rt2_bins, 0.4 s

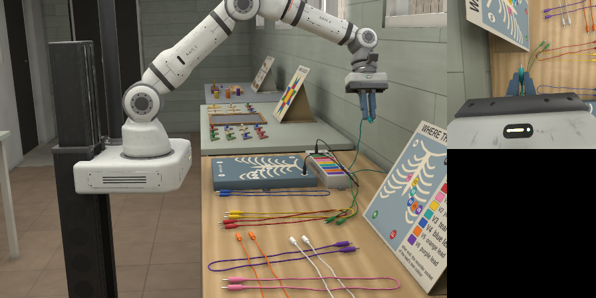R 715 -22 1062, 3 -41 -91, -99 -15 4, 10. Base. Camera 410 -1461 1312, -8 97 -23, 100 7 -3

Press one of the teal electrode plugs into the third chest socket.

0 85 56 140 172 145 120 255 128 128 128
